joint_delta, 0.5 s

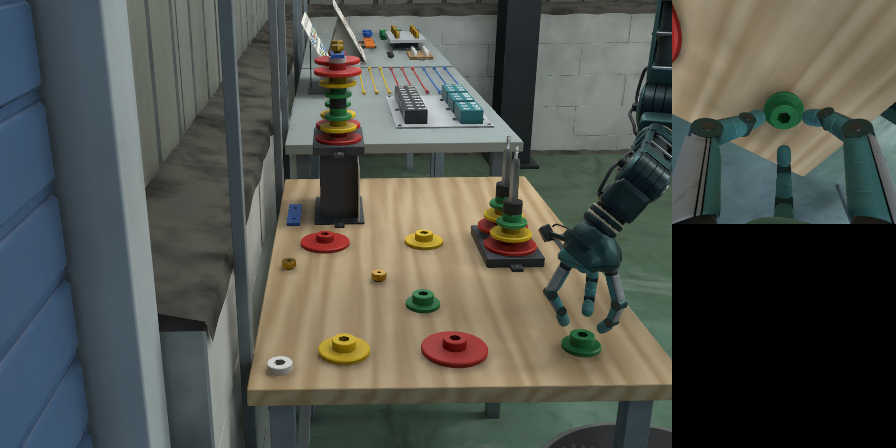R joints -78 5 80 -36 -65 -113, 214 338 59, -1 1 -100, -94 -35 1, 51, tips 0 -34 152, 29 17 152, -29 17 152. Torso joints 812. Base. Camera 313 1556 650, 24 -91 -35, -97 -25 -1

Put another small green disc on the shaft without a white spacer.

R498515419479552547489t500505500i495497500m506497500 B500500500
